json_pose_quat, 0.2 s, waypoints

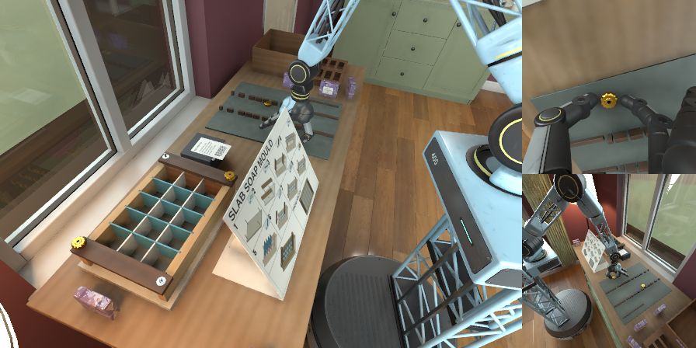R 496 -381 31, 0 0 -100, 86 -51 0, 37, tips 0 -31 175, 30 125 157, 0 29 178, -30 124 157. Base. Camera 549 500 726, 4 -70 -72, -99 -12 6
{"arm": {"position": [0.496, -0.381, 0.031], "rotation": [0.002, 0.868, 0.497, 0.000], "gripper": 0.037, "thumb": [0.000, -0.031, 0.175], "index": [0.030, 0.125, 0.157], "middle": [0.000, 0.029, 0.178], "ring": [-0.030, 0.124, 0.157]}, "base": [0.000, 0.000, 0.000]}

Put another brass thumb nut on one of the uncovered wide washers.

{"arm": {"position": [0.495, -0.381, 0.031], "rotation": [0.004, 0.870, 0.493, 0.001], "gripper": 0.028, "thumb": [0.000, -0.027, 0.176], "middle": [0.000, 0.024, 0.178], "ring": [-0.030, 0.124, 0.158]}}
